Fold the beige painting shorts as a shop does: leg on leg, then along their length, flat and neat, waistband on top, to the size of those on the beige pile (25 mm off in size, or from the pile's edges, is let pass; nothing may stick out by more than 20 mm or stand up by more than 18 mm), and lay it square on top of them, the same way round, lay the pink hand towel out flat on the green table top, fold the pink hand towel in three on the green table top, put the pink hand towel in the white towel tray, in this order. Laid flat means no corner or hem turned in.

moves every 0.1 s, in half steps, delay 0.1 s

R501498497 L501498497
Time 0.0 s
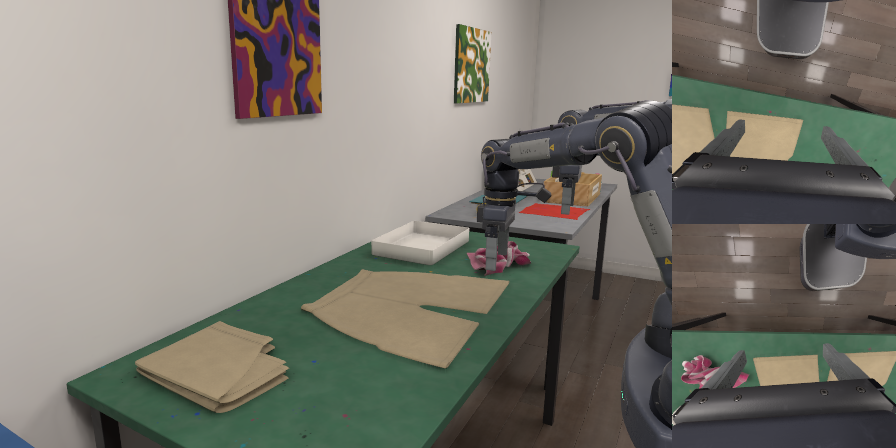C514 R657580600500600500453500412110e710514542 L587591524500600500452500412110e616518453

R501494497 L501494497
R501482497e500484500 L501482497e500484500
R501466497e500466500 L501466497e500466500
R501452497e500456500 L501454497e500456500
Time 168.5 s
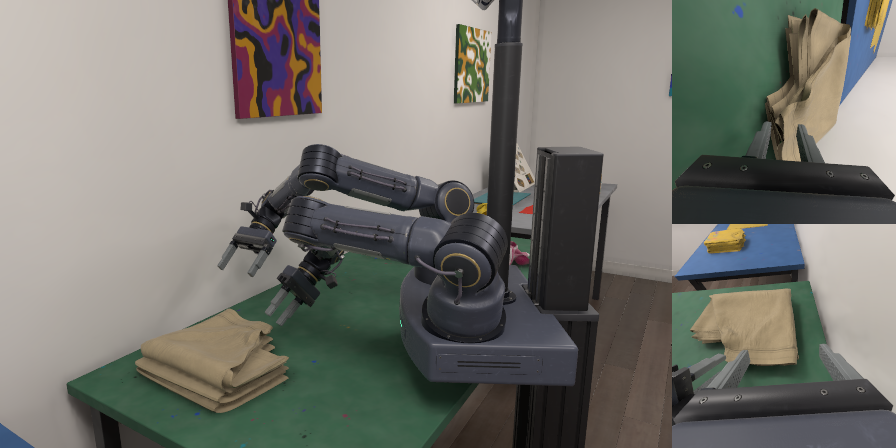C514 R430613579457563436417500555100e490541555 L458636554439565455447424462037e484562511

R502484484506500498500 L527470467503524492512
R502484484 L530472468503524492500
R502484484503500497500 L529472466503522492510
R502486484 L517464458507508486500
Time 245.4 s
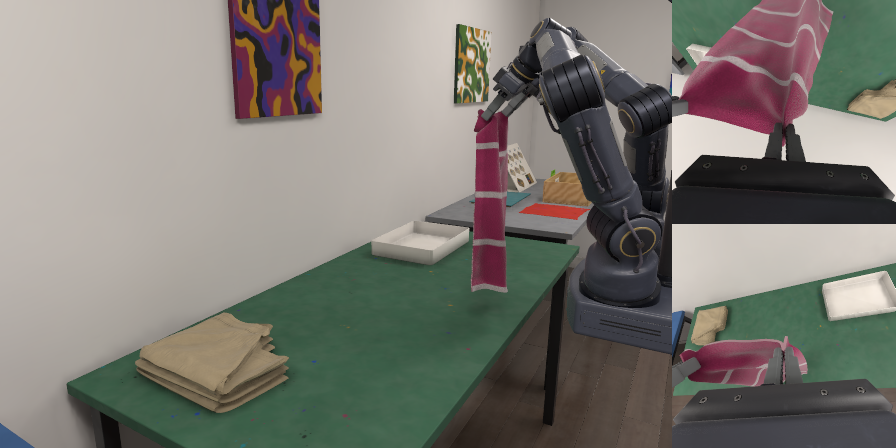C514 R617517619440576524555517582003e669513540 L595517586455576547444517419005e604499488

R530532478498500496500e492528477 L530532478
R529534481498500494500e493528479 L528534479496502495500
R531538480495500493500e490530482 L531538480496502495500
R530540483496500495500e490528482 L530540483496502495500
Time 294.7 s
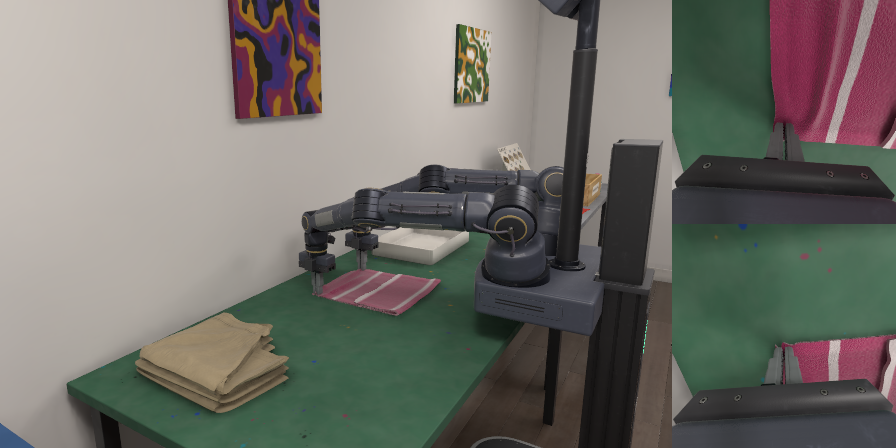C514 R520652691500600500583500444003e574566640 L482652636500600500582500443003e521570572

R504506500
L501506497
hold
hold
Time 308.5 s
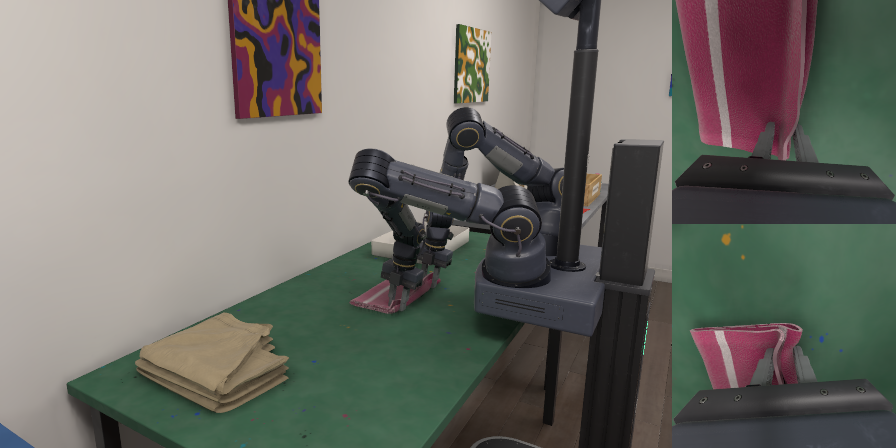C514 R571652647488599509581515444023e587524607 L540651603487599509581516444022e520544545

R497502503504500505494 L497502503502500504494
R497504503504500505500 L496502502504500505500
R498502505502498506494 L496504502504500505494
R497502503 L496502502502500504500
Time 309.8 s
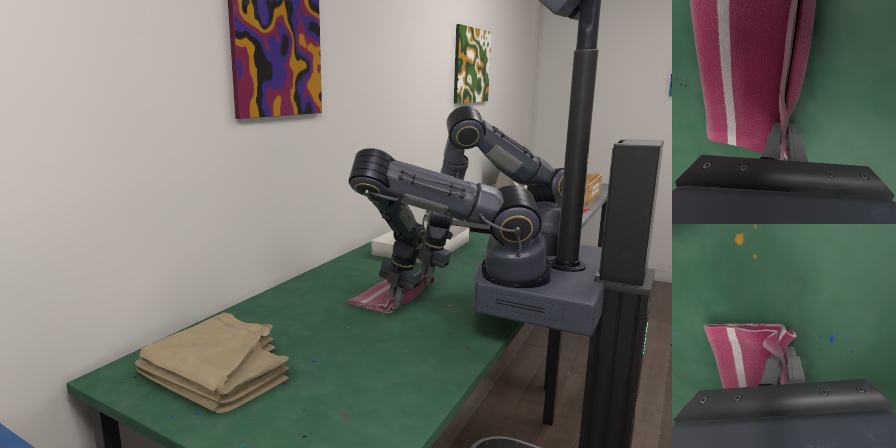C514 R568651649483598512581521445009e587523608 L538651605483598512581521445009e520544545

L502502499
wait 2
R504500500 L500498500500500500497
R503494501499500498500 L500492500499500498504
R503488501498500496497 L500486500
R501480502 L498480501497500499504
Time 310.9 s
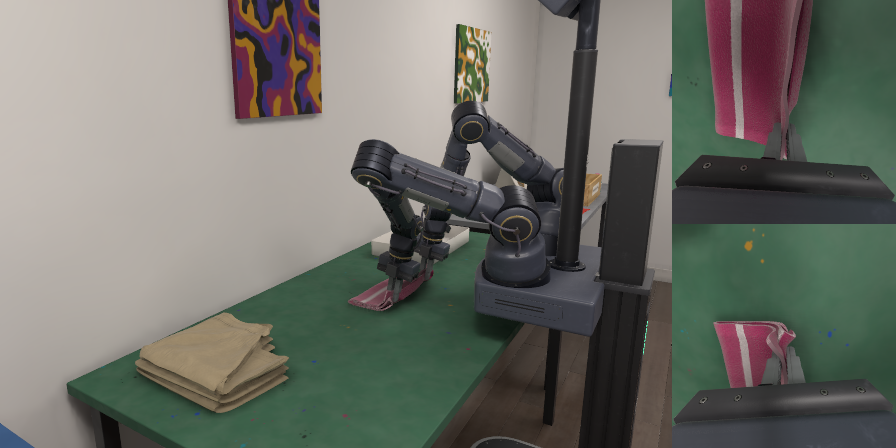C514 R568646649486598510581518445008e590520607 L538646605485598510581518445007e522538544

R496470506498500494500 L493468505498500494500
R494472507498500494500 L492470506496500495500
R492474508 L492474506497500497500
R492478508497500497500 L493478505497500497500
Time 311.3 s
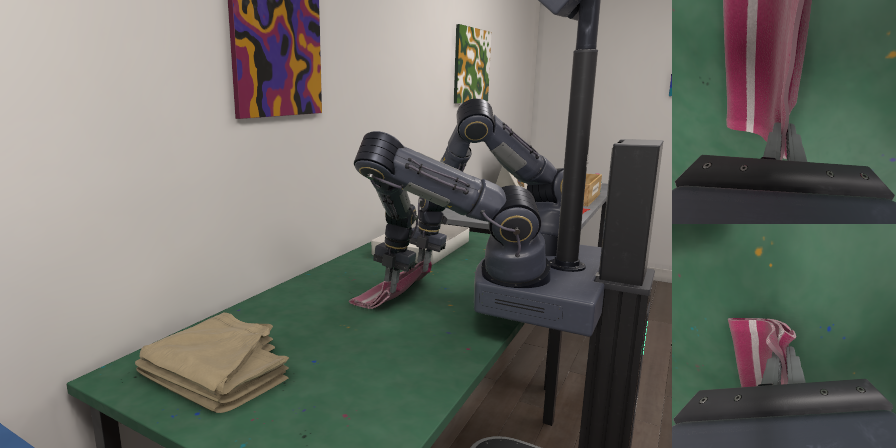C514 R566639650490599508582513444008e592519602 L536639606489599508582513444007e523533542

R496482506 L495484504497500497500
R498488505499500498500 L497488503
L501492502
R503498501 L500496500500500500500
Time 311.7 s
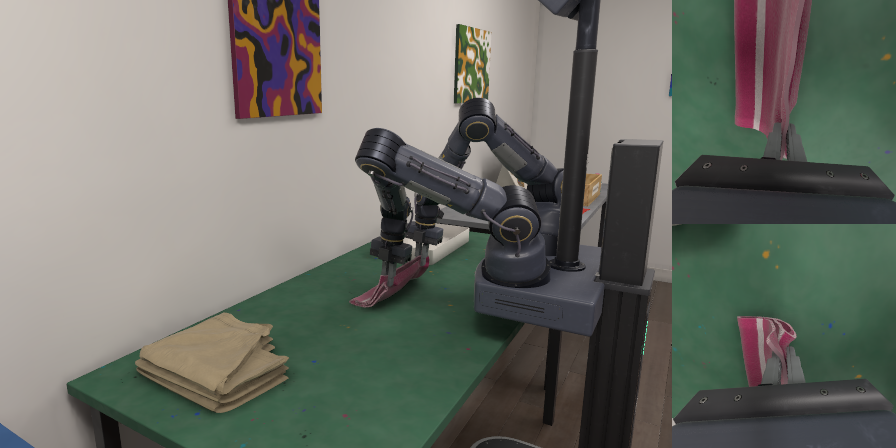C514 R565635652491599506582510444008e593518601 L534635607491599506582511444007e524532542

hold
L502500499
R503498501 L503498501
R499490503499500498500 L499492503497500499500
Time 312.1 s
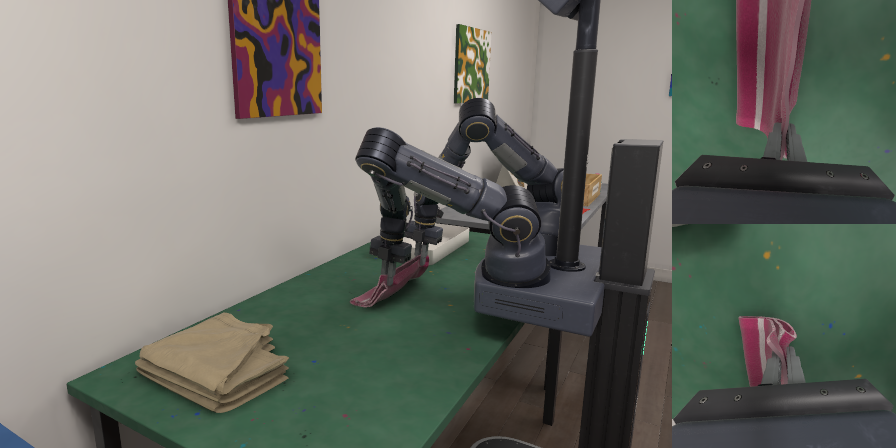C514 R565635652492599506582510444008e593518601 L534635607491599506582511444007e524532541

R494482507 L493484505
R487474510497500497500 L489474509498500496500
R482464514496502495500 L484462513498500494500e501498493
R480454515495502493500 L480454515495500493500e500498496
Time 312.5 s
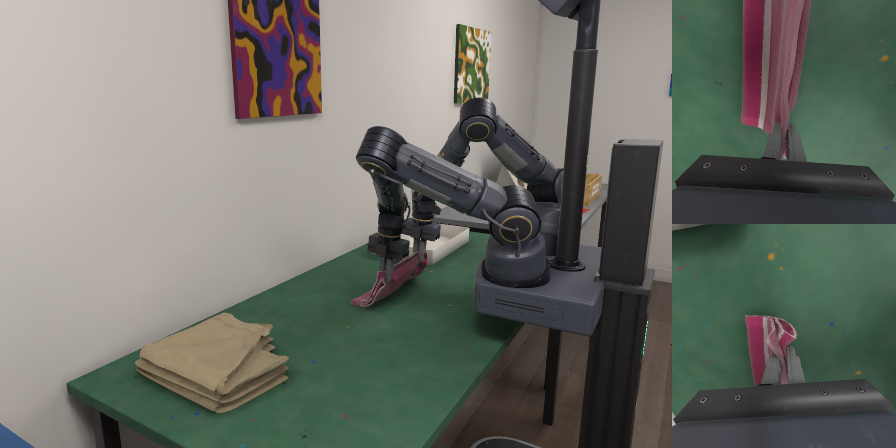C514 R563631653493600505582509444008e594518601 L532631609493600505582509444007e525531541

R480448515495500493500 L482450514495500493500e504494498
R482446514 L484446513496500495500
R484444513497500497500 L486442513
R486442513 L486442513497500499500
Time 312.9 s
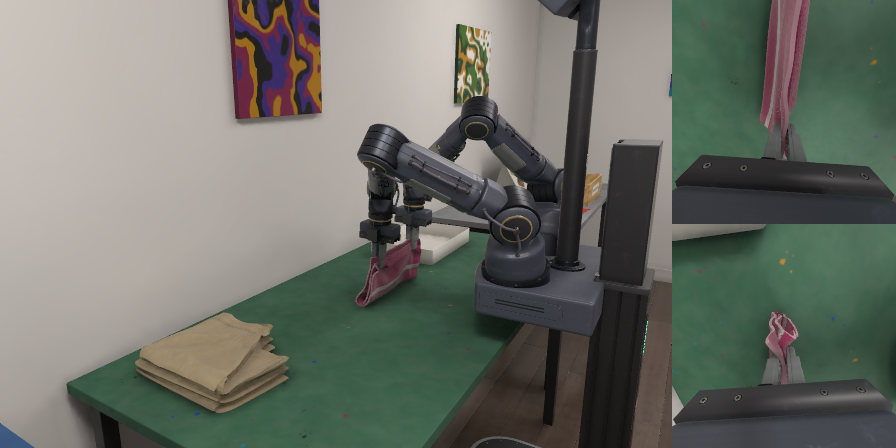C514 R558621656497600502582504443007e595517601 L528621612497600502583503444007e526529540

R488442512499500498500 L486442513497500499500
R489442509499500498500 L489442509
R491440508498500496500 L491442508499500498500
R492444508 L492444508498500496500
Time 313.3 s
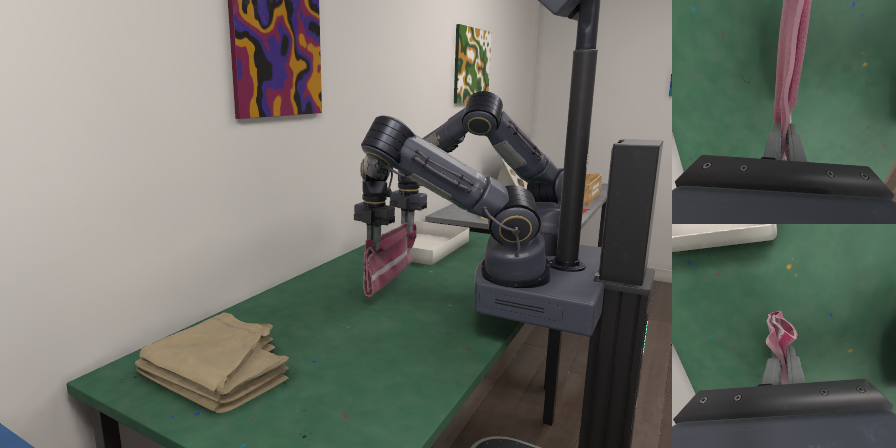C514 R555610658498600501582502443007e597513602 L525610614498600501583502444007e528525539

R494452507 L494452507
R497464503497500499500 L497464503
R501474502 L500474500
R503488501 L502486499
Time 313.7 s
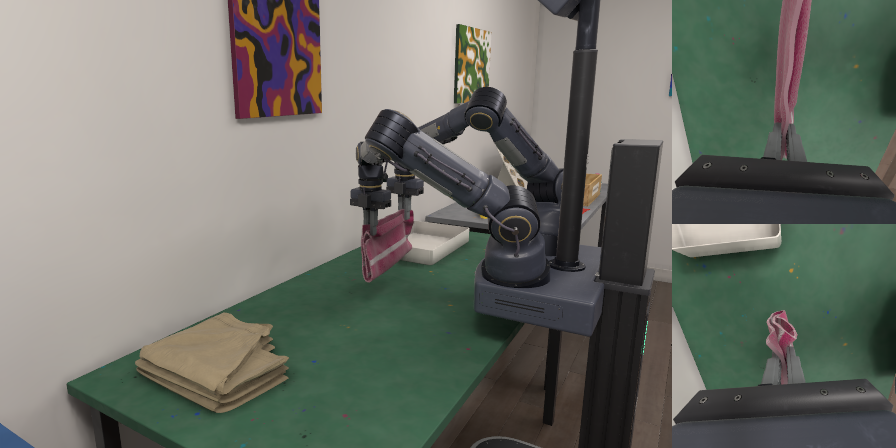C514 R553598659500600500582500443007e599511603 L523598616500600501583500444007e530522539

hold
R503498501
hold
L503498501
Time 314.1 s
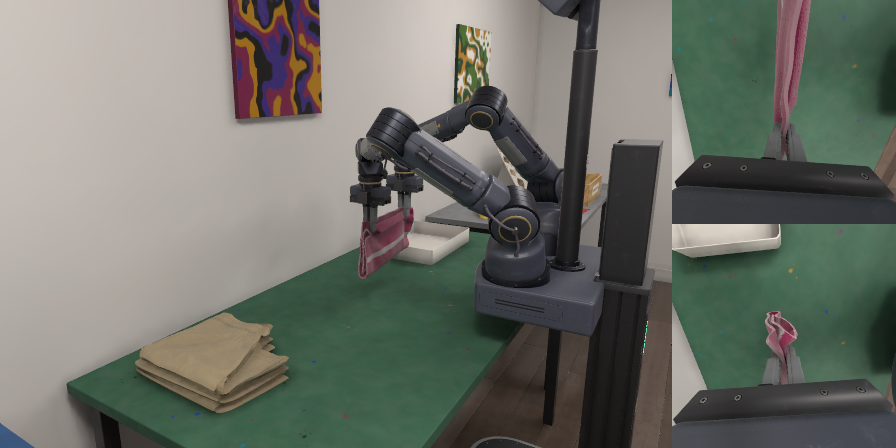C514 R553597660500600500582500443007e599511603 L523597615500600500583500444007e531521539

L503498501497500499500
hold
hold
hold
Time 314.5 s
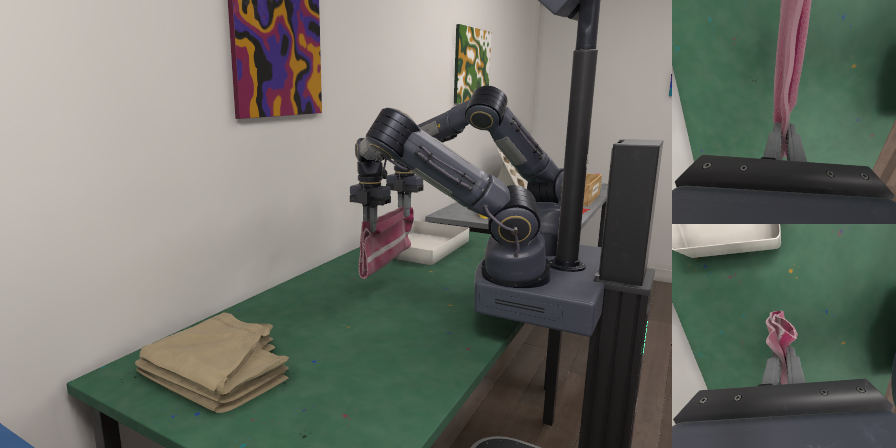C514 R553597660500600500582500443007e599510603 L523597616500600500583499444007e530521540

hold
hold
hold
hold
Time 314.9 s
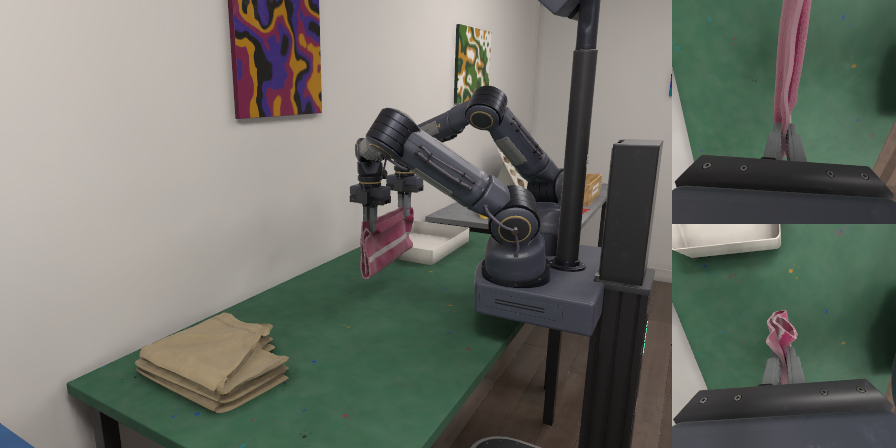C514 R553597660500600500582500443007e600510603 L523597616500600500583499444007e530521540

hold
hold
hold
hold
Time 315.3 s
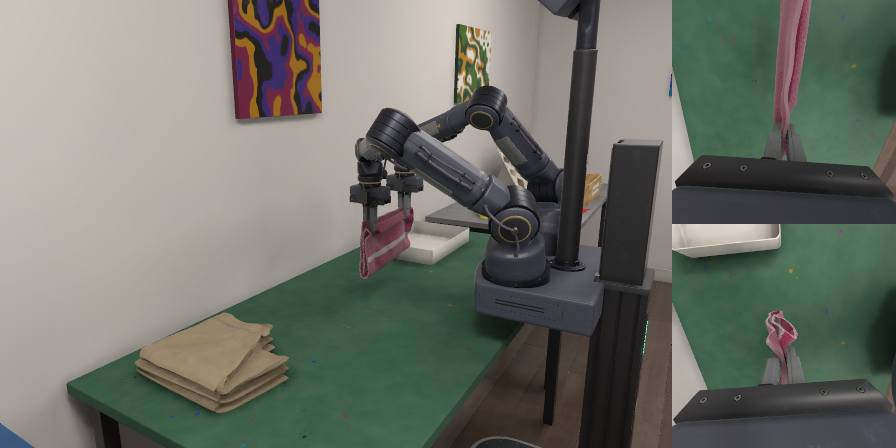C514 R553597660500600500582500443007e599511603 L523597616500600500583499444007e530521540

hold
hold
hold
hold
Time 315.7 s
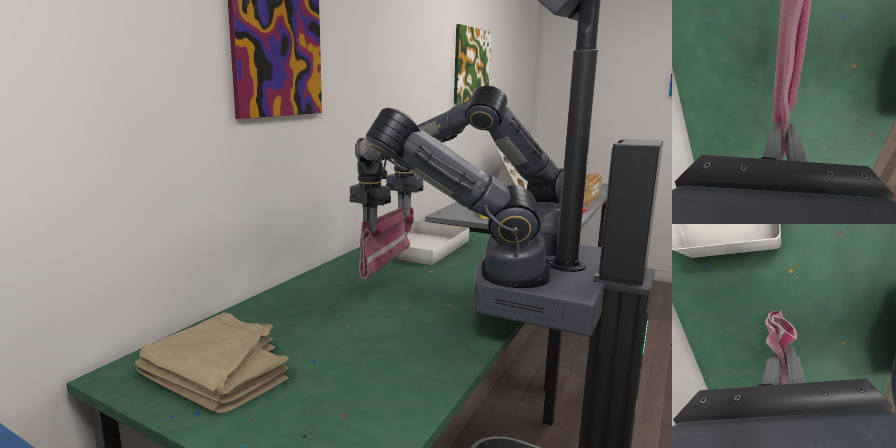C514 R553597660500600500582500443007e599511603 L523597616500600500583499444007e530521540

hold
hold
hold
hold
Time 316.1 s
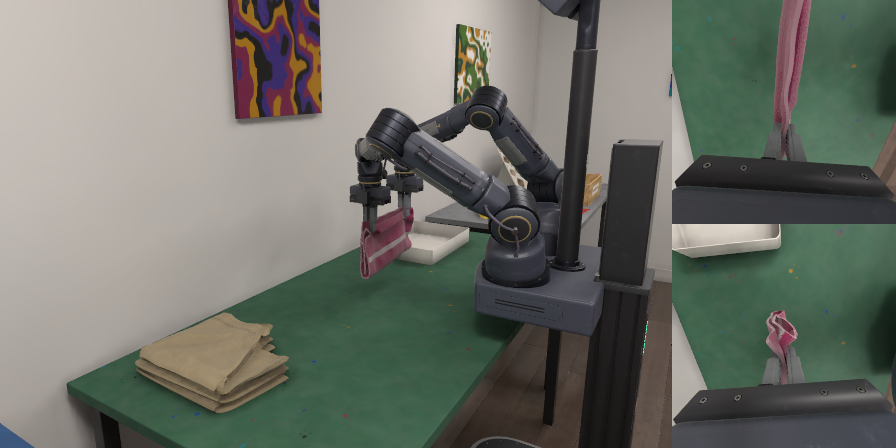C514 R553597660500600500582500443007e599511603 L523597616500600500583499444007e530521540

hold
hold
hold
hold
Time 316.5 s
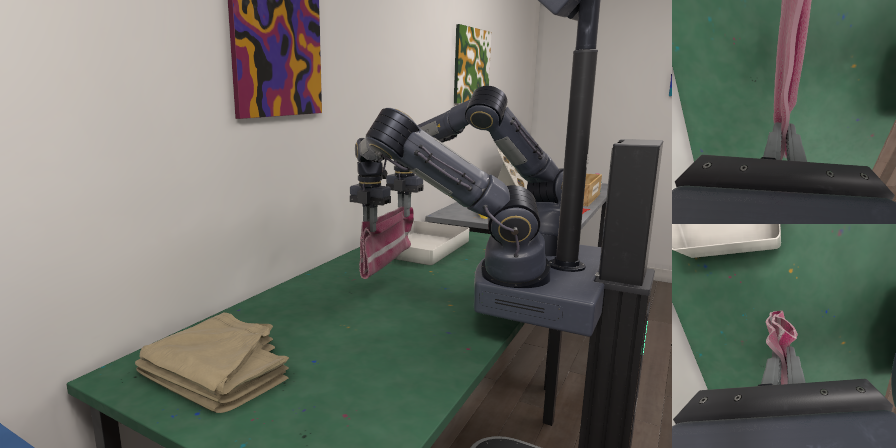C514 R553597660500600500582500443007e599511603 L523597616500600500583499444007e530521540

hold
hold
hold
hold
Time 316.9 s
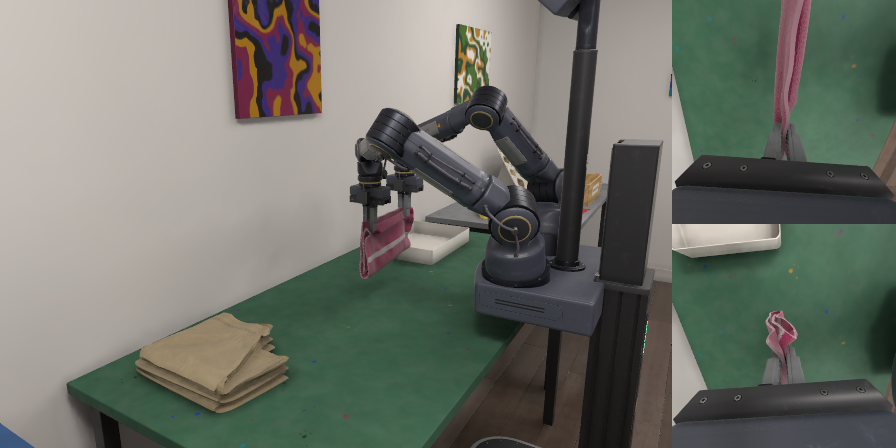C514 R553597660500600500582500443007e599511603 L523597616500600500583499444007e530521540

hold
B500496500
B500488500
B500477501
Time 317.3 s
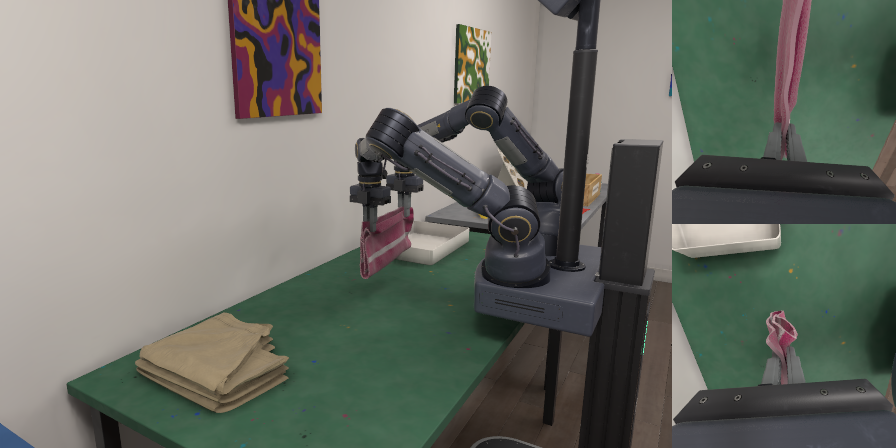C514 R553597660500600500582500443007e600511603 L523597616500600500583499444007e531521540

B501467501
B501457501
B501449501
B501443501
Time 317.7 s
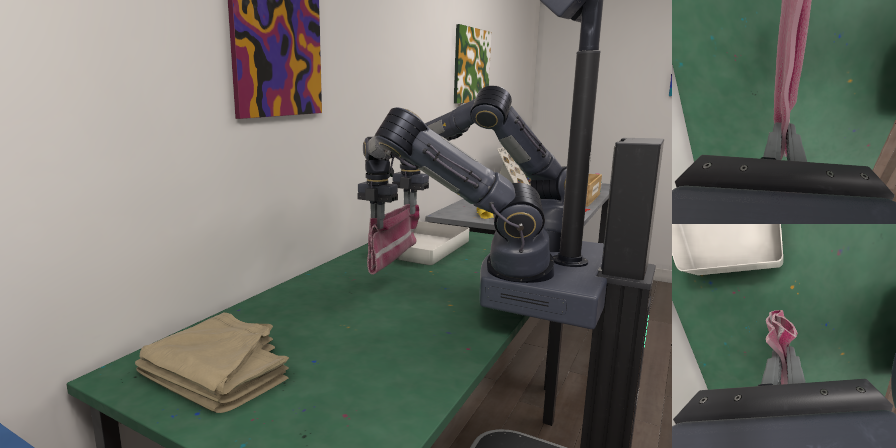C514 R559596669500600500583500444007e607510615 L529597625500600500583500444007e538521552

B501439502
B501434502
B501434502
B501434501
